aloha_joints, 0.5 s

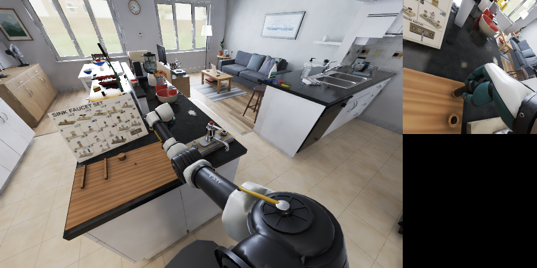R joints 58 7 44 -12 -68 26, 698 -353 105, 0 0 -100, 87 -50 0, 20, tips 15 27 125, 24 62 125, 6 62 126, -10 40 66, -21 39 59. Torso joints 419. Base. Head -42 38. Camera 60 -61 624, 58 -52 -63, -67 -74 0
[1.014, 0.126, 0.767, -0.206, -1.190, 0.457, 0.21, 0.015, 0.027, 0.125, 0.024, 0.062, 0.125, 0.006, 0.062, 0.126, -0.010, 0.040, 0.066, -0.021, 0.039, 0.059, 0.419, 0.000, 0.000, 0.000, -0.733, 0.671]

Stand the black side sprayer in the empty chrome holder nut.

[1.014, 0.126, 0.767, -0.206, -1.189, 0.457, 0.01, 0.018, 0.057, 0.114, 0.022, 0.048, 0.121, 0.006, 0.048, 0.120, -0.010, 0.040, 0.063, -0.020, 0.039, 0.056, 0.419, 0.000, 0.000, 0.000, -0.733, 0.671]
